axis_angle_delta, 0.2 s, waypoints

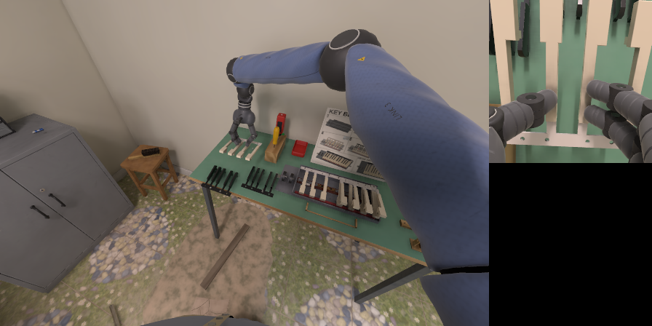R 879 165 133, -15 3 -99, 23 97 -1, 30, tips 0 -26 177, 15 26 178, -15 27 178. Base. Camera 132 7 704, 71 14 -69, 19 -98 -1

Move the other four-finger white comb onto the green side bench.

position: 1.6 1.3 -4.3; rotation: 0.89 0.08 -0.46 0.1; gripper: 1.5; thumb: 0.0 1.7 -0.6; index: 0.0 -1.3 -0.4; middle: 0.0 -1.3 -0.4
base: 0.0 0.0 0.0
